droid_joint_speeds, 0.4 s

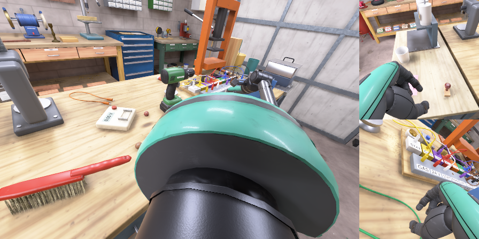R joints -49 34 101 80 65 -74 -17, -26 -802 61, 1 -4 -100, 52 -85 4, 12, tips 15 29 124, 15 67 126, 6 44 74, -9 41 66, -22 39 59. L joints 16 100 15 107 129 -71 12, 426 297 280, -16 -45 -88, -95 31 1, 10, tips 15 -29 124, 15 -65 126, 7 -43 74, -10 -40 66, -22 -39 59. Torso joints 248. Base. Head -74 34. Camera 78 -85 416, 16 -79 -59, -95 -28 12

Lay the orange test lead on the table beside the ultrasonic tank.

[0.08, -0.01, 0.07, 0.19, -0.09, -0.16, 0.11, 0.88, 0.000, 0.000, 0.000, 0.000, 0.000, 0.000, 0.000, 0.000, 0.000, 0.000, 0.000, 0.000, 0.000, 0.000, 0.000, 0.00, -0.01, -0.01, 0.00, -0.01, 0.00, 0.00, 0.89, 0.000, 0.000, 0.000, 0.000, 0.000, 0.000, 0.000, 0.000, 0.000, 0.000, 0.000, 0.000, 0.000, 0.000, 0.000, 0.003, 0.000, 0.000, 0.000, 0.00, 0.00]
